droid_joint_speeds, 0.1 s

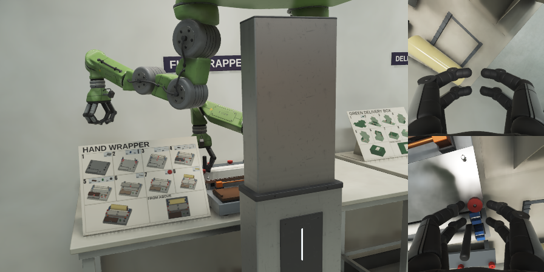R joints -47 1 30 77 127 140 96, 367 116 112, 0 0 -100, 21 98 0, 39, tips 19 -28 147, 18 27 147, -18 27 147, -18 -27 147. L joints 35 16 77 19 120 148 29, 497 493 311, 0 0 -100, -57 82 0, 14, tips 18 15 131, 18 -15 131, -18 -15 130, -18 15 131. Torso joints 847. Base. Camera -934 522 462, 94 -31 -15, -32 -95 -4

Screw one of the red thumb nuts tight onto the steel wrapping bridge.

[-0.06, -0.03, 0.22, -0.28, 0.08, -0.12, -1.83, 0.69, 0.000, 0.000, 0.000, 0.000, 0.000, 0.000, 0.000, 0.000, 0.000, 0.000, 0.000, 0.000, 0.00, 0.00, 0.00, 0.00, 0.00, 0.00, 0.00, 0.89, 0.000, 0.000, 0.000, 0.000, 0.000, 0.000, 0.000, 0.000, 0.000, 0.000, 0.000, 0.000, 0.001, 0.000, 0.000, 0.00]
